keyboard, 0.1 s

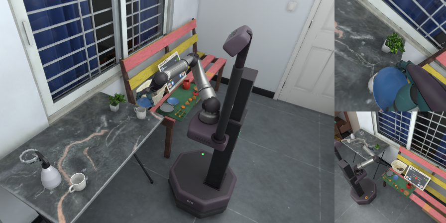R -77 902 1221, 8 100 -5, -84 10 54, 96, tips 2 2 125, 21 122 113, 4 123 113, -13 120 113, -28 117 92. Base. Camera 1771, 4 62 79, 100 -7 0

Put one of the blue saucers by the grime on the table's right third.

> x6 B -6 27 -0.1
